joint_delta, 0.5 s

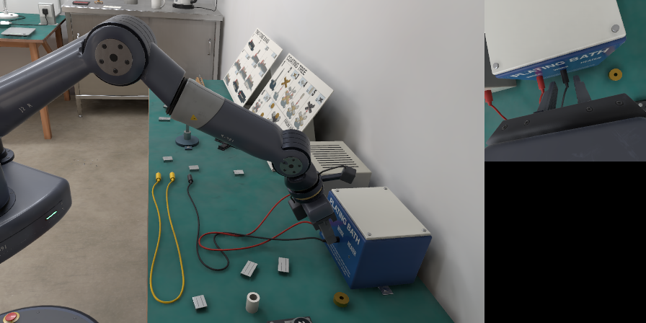R joints -21 68 46 11 38 -20, 732 290 85, 40 28 -87, 57 -82 0, 34. Torso joints 519. Base. Camera 767 -403 604, -29 83 -48, 92 37 9

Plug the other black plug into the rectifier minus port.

R495334661607554268500
